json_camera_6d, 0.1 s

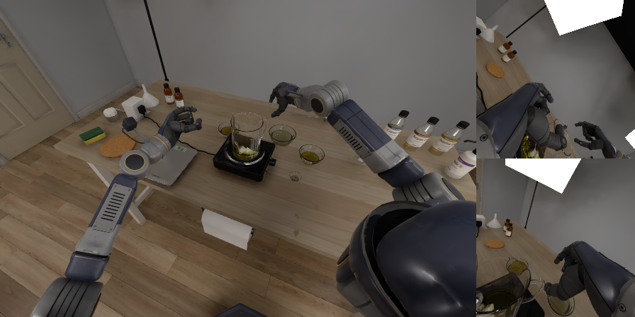R 123 -183 681, -35 34 87, -7 -94 34, 29, tips 15 17 125, 15 78 126, 7 43 73, -10 39 64, -21 39 58. L -118 -136 593, 92 -35 18, 38 65 -66, 32, tips 16 -14 108, 16 -79 109, 6 -43 74, -10 -40 66, -21 -38 59. Camera 631, 0 -69 -72
{"right": {"position": [0.123, -0.183, 0.681], "rotation": [-0.933, -0.060, -0.356, -0.069, -0.938, 0.339], "gripper": 0.029, "thumb": [0.015, 0.017, 0.125], "index": [0.015, 0.078, 0.126], "middle": [0.007, 0.043, 0.073], "ring": [-0.010, 0.039, 0.064], "little": [-0.021, 0.039, 0.058]}, "left": {"position": [-0.118, -0.136, 0.593], "rotation": [-0.111, -0.677, -0.727, 0.379, 0.648, -0.661], "gripper": 0.032, "thumb": [0.016, -0.014, 0.108], "index": [0.016, -0.079, 0.109], "middle": [0.006, -0.043, 0.074], "ring": [-0.010, -0.040, 0.066], "little": [-0.021, -0.038, 0.059]}}

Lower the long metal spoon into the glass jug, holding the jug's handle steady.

{"right": {"position": [0.133, -0.207, 0.641], "rotation": [-0.932, -0.058, -0.357, -0.071, -0.938, 0.340], "gripper": 0.032, "thumb": [0.015, 0.014, 0.125], "index": [0.015, 0.080, 0.126], "middle": [0.007, 0.043, 0.074], "ring": [-0.010, 0.039, 0.066], "little": [-0.021, 0.039, 0.060]}, "left": {"position": [-0.119, -0.137, 0.593], "rotation": [-0.111, -0.676, -0.728, 0.378, 0.649, -0.660], "gripper": 0.032, "thumb": [0.016, -0.014, 0.108], "index": [0.015, -0.080, 0.109], "middle": [0.006, -0.044, 0.074], "ring": [-0.010, -0.041, 0.066], "little": [-0.021, -0.039, 0.059]}}
